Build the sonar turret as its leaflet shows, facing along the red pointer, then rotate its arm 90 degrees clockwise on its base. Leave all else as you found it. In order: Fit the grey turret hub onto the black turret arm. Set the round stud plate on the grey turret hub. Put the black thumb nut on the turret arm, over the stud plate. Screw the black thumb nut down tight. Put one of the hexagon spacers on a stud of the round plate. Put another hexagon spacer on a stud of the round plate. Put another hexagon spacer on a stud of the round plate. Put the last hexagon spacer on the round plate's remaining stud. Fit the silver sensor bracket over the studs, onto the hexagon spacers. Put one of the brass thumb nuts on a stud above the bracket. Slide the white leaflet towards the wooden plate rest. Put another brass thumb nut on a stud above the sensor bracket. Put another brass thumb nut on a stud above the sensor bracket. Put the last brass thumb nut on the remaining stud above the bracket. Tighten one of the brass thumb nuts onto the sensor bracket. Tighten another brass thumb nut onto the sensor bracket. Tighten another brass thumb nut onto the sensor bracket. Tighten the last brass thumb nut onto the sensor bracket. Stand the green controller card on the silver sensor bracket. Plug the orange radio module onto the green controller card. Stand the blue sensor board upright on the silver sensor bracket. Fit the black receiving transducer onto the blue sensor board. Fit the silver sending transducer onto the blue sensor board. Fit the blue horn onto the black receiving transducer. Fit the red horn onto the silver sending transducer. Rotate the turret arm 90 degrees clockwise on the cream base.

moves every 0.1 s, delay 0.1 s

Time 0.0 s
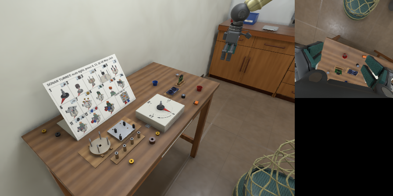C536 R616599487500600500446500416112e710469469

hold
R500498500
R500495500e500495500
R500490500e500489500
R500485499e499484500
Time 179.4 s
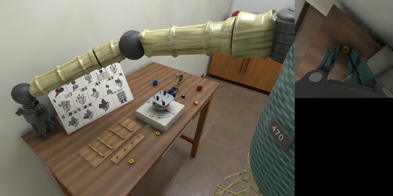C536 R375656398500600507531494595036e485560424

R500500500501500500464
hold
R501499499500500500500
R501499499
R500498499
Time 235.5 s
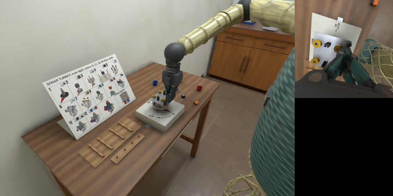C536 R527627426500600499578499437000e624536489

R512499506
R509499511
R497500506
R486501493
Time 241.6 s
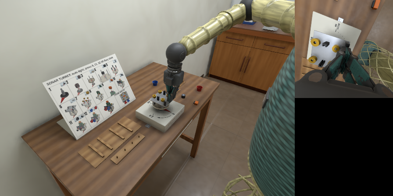C536 R530627427500600500582500443000e627536489

R485500483
R497500491
R511500505
R511500512
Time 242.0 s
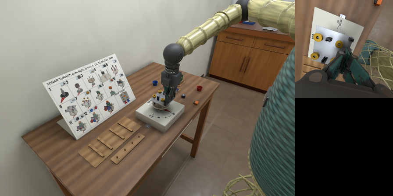C536 R527627425500600500582500442000e623536489

R500500509
R488500495
R485500483e480504499
R497500490e499504500
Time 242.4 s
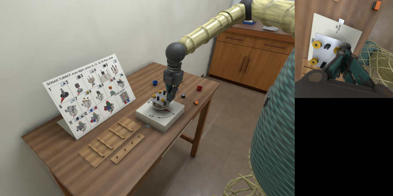C536 R528627427500600500582500442000e623536489

R510500504
R510500511
R499500509
R488501496
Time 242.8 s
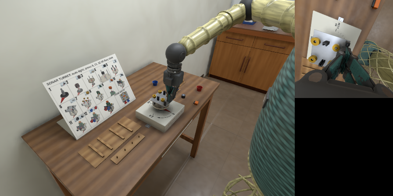C536 R530627427500600501582500443000e627536489

R485500484
R496500491
R510500504
R510499510
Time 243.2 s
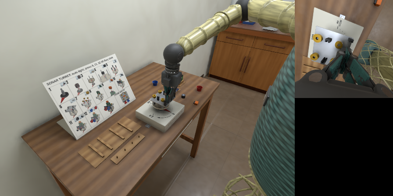C536 R527627425500600500582500442000e623536489

R499499508
R488500496
R485500484e480505499
R491500485
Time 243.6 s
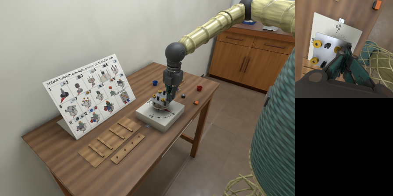C536 R529627427500600500582500442000e625535489

R500500492
R505499500
R506499505
hold
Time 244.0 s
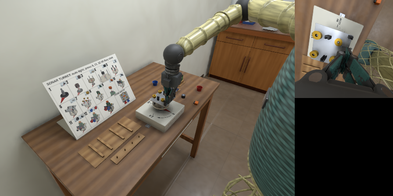C536 R527627424500600501582500443000e624536489

hold
hold
hold
hold
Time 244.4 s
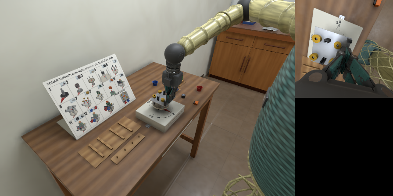C536 R528627425500600500582500443000e624536489

hold
hold
R499500499
R499495499
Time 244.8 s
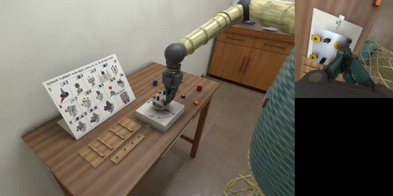C536 R528627425500600500582500443000e624536489

R500486499
R500478501498493501500
R500476503495482502500
R500482505492472502500
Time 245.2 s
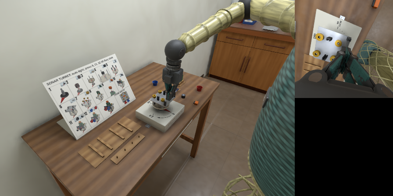C536 R528620425499600498586500449000e628532489

R500494507490465502500e515502499
R499503508489462502500
R499506507490462501500
R499504506491465500500
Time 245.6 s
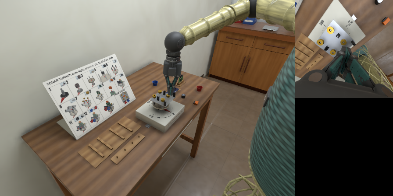C536 R528618428500599485600499492000e632533489

R499502504493474499500
R500502502495483499500
R500501501498492500500
R500500500
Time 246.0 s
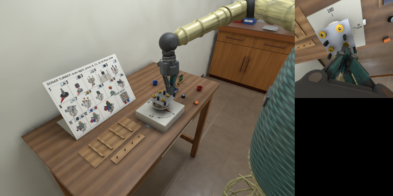C536 R528619430509597476595500532000e630533489

hold
R500500499500500500500
hold
R500500500500500500526
